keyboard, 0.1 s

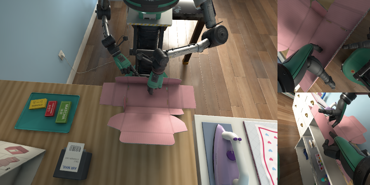R -79 739 540, 12 98 -15, 65 -19 -74, 0, tips 31 83 87, 25 146 94, 6 41 64, -10 38 59, -24 37 54. L 74 707 445, 18 89 43, 34 -47 82, 96, tips 17 31 114, 17 -106 123, 4 -105 126, -10 -38 59, -26 -36 54. Base. Camera 1551, -2 88 47, 100 2 0

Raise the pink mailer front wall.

R> f1 s10 index 1 1 -1 L> middle 0 -2 -1
